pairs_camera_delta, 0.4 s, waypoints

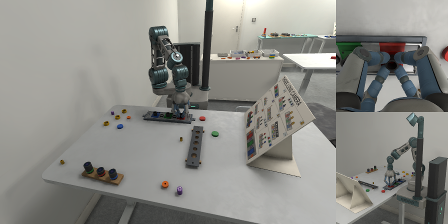R 81 13 999, 6 86 51, 53 41 -74, 18, tips 0 -19 156, 19 0 155, 0 19 156, -19 0 156. Base. Camera 568, -7 -85 -52

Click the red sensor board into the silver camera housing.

position x=+0 y=-3 z=-2 rotation rx=+0.1 ry=+0.0 rz=+0.0 grip=-15 thumb thumb_x=+0 thumb_y=+19 thumb_z=-10 index index_x=-27 index_y=+0 index_z=-17 middle middle_x=+0 middle_y=-28 middle_z=-18 ring ring_x=+29 ring_y=+0 ring_z=-18 | base forward=+0 left=+0 turn_left=+0.0
